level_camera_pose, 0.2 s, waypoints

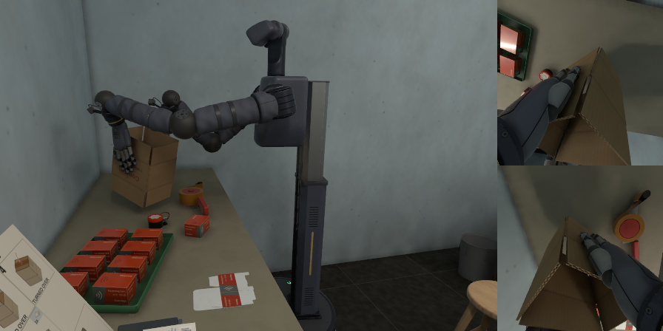R -416 252 1292, -54 47 -70, 17 87 46, 29, tips 55 104 75, 27 144 97, 4 153 102, -18 145 97, -40 123 84. L -440 254 1272, 42 47 77, 16 -88 45, 30, tips 55 -104 74, 27 -144 97, 5 -154 102, -17 -145 97, -40 -123 85. Base. Camera 1320, 0 25 97, 100 -1 0
R396563573446547430517587546029t500500500i500500500m500500500r500500500l500500500 L390563568542547577516412545030t500500500i500500500m500500500r500500500l500500500 B500500500

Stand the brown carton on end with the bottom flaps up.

R396567572446545429517588543027m500498503r501495506l501495506 L391567569543546578514411544030i500501499m500499498r500503504l500505506
